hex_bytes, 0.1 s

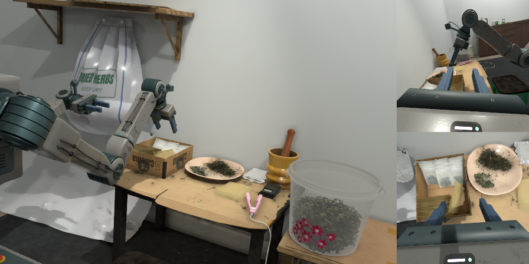R -95 412 1545, 26 84 48, 88 0 -48, 70. L -370 364 1612, 90 0 -44, -42 26 -87, 40. Camera 623, 2 26 97, 100 -9 0

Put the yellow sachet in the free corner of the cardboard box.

done
